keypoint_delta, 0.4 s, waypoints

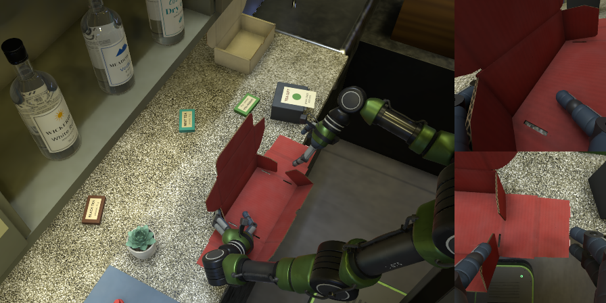R 232 1172 847, -39 89 22, 37 -6 93, 98, tips 0 -59 146, 12 57 147, -12 57 147. L 15 1259 663, -12 33 94, 94 34 0, 65, tips 0 41 145, 12 -41 147, -12 -40 146. Base. Camera 1287, 0 82 58, 100 0 0

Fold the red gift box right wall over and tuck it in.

R574547561435453532458456532t500501500i500500500m500500500 L503507500503507498492499498t500508500i500504500m500500500 B500500500
